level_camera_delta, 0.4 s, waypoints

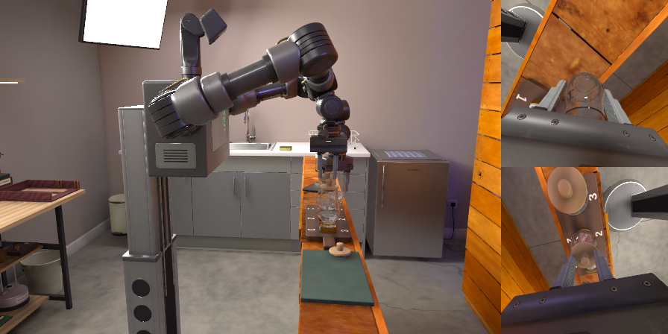R 237 269 1221, 0 100 0, -99 0 14, 33. L 312 373 1440, 0 100 0, 96 0 29, 68. Base. Camera 1431, 0 19 98, 100 1 0

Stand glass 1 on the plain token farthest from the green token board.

R500477492500500500500 L499492500500500500490 B500500500
